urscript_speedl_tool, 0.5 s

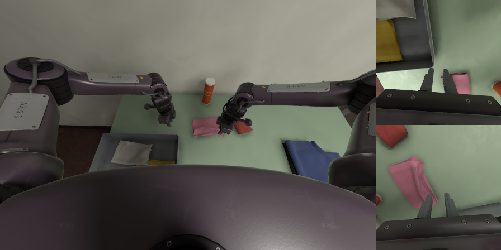R 180 631 299, -7 100 2, -20 0 -98, 26. L -103 631 346, 6 100 -1, 22 0 97, 20. Base. Head 0 62. Camera 842, 0 89 47, 100 0 0

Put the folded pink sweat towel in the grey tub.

speedl(in_tool([0.001, 0.000, 0.000, 0.00, 0.00, 0.00]), a=5) # right
rq_move(195) # right
speedl(in_tool([-0.001, 0.000, 0.000, 0.00, 0.00, 0.00]), a=5) # left
rq_move(208) # left
set_base([0.035, -0.211, -0.055])
set_head([0.00, 0.00])
